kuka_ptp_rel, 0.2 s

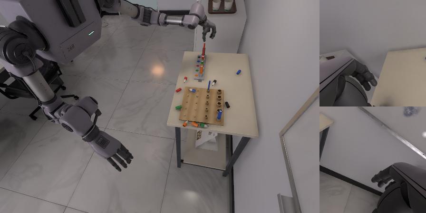R joints -11 4 136 2 -88 3, 380 -280 208, 0 0 -100, 100 0 0, 96, tips 15 -12 123, 26 105 124, 5 106 125, -16 106 122, -40 102 103. L joints 3 53 91 20 -76 64, 454 652 221, 0 0 -100, -50 -87 0, 46, tips 15 -16 124, 23 -77 125, 5 -78 125, -11 -40 66, -27 -38 60. Torso joints 519. Base. Camera 726 -431 849, -36 52 -77, 88 46 -10

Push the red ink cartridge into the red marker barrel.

R: PTP_REL {A1 -0.02, A2 -0.17, A3 0.00, A4 -0.09, A5 0.01, A6 -0.11}
L: PTP_REL {A1 0.84, A2 -1.42, A3 -0.85, A4 -1.41, A5 0.20, A6 -1.02}
L: GRIP(46.5)
